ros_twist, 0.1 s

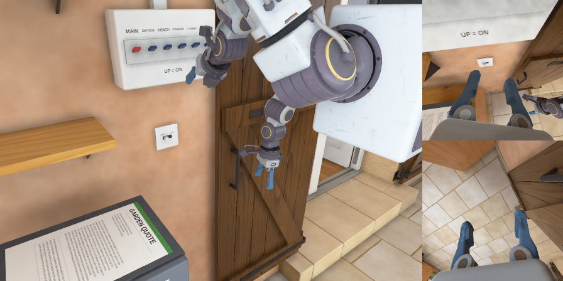R 361 -47 995, 4 9 -99, 95 -30 1, 72. L 425 161 1349, 81 -10 -58, -29 -93 -24, 42. Camera -211 570 1523, 74 -52 -42, -57 -82 0

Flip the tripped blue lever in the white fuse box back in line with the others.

right_twist: {linear: {x: 0.000, y: 0.000, z: 0.000}, angular: {x: 0.00, y: 0.00, z: 0.00}}
right_gripper: {position: 0.072}
left_twist: {linear: {x: 0.000, y: 0.000, z: 0.000}, angular: {x: 0.00, y: 0.00, z: 0.00}}
left_gripper: {position: 0.072}
